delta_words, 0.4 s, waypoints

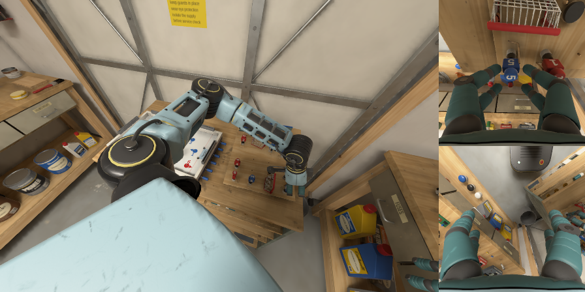R 365 313 -58, 0 100 0, -60 0 80, 112, tips 19 -66 131, 19 66 131, -19 66 131, -19 -66 131. L 289 537 242, 30 95 -8, 26 0 97, 32, tips 19 24 131, 19 -24 131, -19 -25 131, -19 25 131. Base. Head 53 50. Camera 602, 0 77 64, 100 0 0

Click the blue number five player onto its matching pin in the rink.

R right 0 tipaway 0 L down 2 near 1 close 12t500489500i500511500m500511500r500489500 B500500500 E499500
